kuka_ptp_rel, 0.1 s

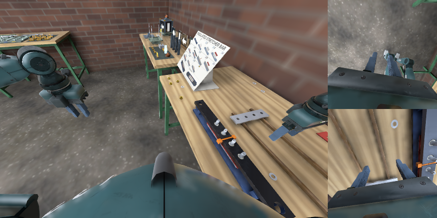R joints 67 96 -66 120 -87 90 11, 320 -432 104, 0 1 -100, -24 97 1, 76. L joints 98 72 -92 114 94 -94 46, 400 330 127, 1 0 -100, 5 -100 0, 30. Torso joints 374. Base. Head 0 46. Camera 110 0 453, 70 0 -72, 0 -100 0

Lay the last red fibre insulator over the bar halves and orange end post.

R: PTP_REL {A1 1.44, A2 1.27, A3 -2.25, A4 -3.38, A5 -0.08, A6 -0.55, A7 -4.51}
L: PTP_REL {A1 -0.10, A2 0.01, A3 -0.06, A4 0.04, A5 -0.10, A6 0.12, A7 0.02}
SET_torso({t1 1.0})
